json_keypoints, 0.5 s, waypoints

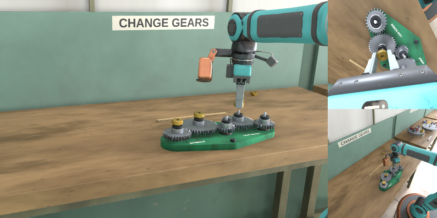R 454 -80 97, 0 0 -100, -76 65 0, 29. Base. Camera -344 660 408, 82 -49 -30, -51 -86 2
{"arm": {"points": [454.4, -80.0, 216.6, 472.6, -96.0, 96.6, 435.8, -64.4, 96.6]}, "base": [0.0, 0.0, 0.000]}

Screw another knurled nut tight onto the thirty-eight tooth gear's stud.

{"arm": {"points": [453.3, -81.4, 210.2, 460.7, -88.2, 90.2, 445.5, -75.1, 90.2]}, "base": [0.0, 0.1, 0.000]}
